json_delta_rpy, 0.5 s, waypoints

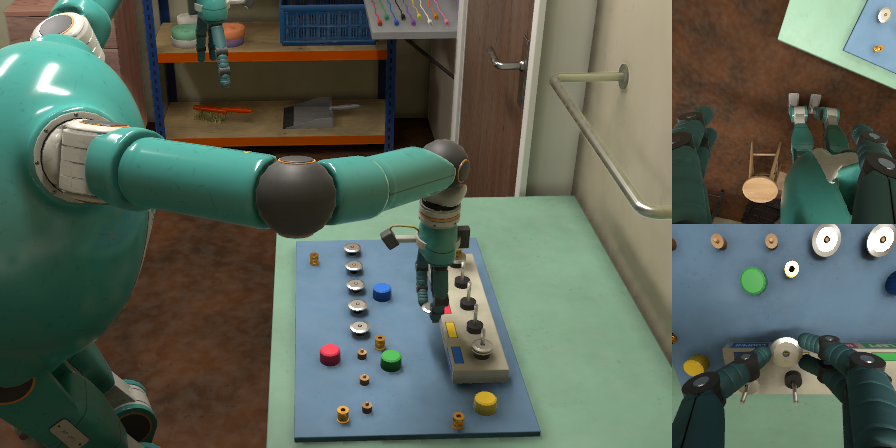R 516 -352 96, -1 0 -100, 25 97 0, 25, tips 0 -21 145, 12 21 147, -12 21 146. L 323 207 313, 0 0 -100, 0 -100 0, 126, tips 0 75 145, 12 -74 147, -12 -74 147. Base. Camera -6 -1393 880, 29 82 -49, 94 -33 0

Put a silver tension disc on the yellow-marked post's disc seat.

{"right": {"position": {"x": 69.7, "y": -10.2, "z": 7.3}, "rotation": {"roll": -0.3, "pitch": -0.5, "yaw": -3.3}, "grip": 0.07, "thumb": {"thumb_x": 0.0, "thumb_y": 6.1, "thumb_z": -2.1}, "index": {"index_x": 0.0, "index_y": -7.1, "index_z": -2.0}, "middle": {"middle_x": 0.0, "middle_y": -6.0, "middle_z": -2.0}}, "left": {"position": {"x": 0.2, "y": 0.2, "z": -0.2}}}
